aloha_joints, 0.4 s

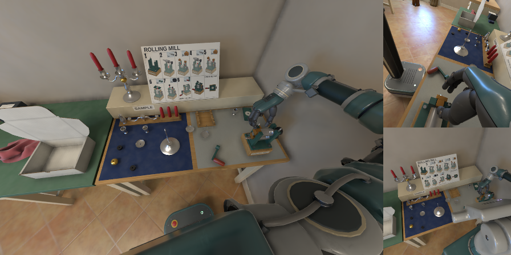R joints 60 89 -70 88 126 -90 -71, 346 -428 202, -36 2 -93, 27 96 -8, 36, tips 14 21 124, 24 73 126, 7 72 126, -10 40 63, -22 39 57. Torso joints 734. Camera 121 -29 664, 55 -18 -82, -31 -95 0
[1.043, 1.550, -1.220, 1.530, 2.196, -1.566, -1.241, 0.37, 0.014, 0.021, 0.124, 0.024, 0.073, 0.126, 0.007, 0.072, 0.126, -0.010, 0.040, 0.063, -0.022, 0.039, 0.057, 0.734]

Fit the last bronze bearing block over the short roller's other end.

[1.045, 1.655, -1.182, 1.643, 2.233, -1.248, -0.839, 0.38, 0.015, 0.022, 0.124, 0.023, 0.072, 0.126, 0.007, 0.073, 0.126, -0.010, 0.040, 0.066, -0.021, 0.039, 0.059, 0.733]
